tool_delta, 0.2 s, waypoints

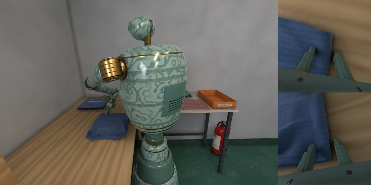R -123 538 1059, -68 73 -8, 3 13 99, 42. L -315 538 1071, -42 90 -12, 3 15 99, 43. Base. Camera 1357, -1 31 95, 100 4 0

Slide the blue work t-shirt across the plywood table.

R499502501503499503489 L499502502504499502488 B500500500
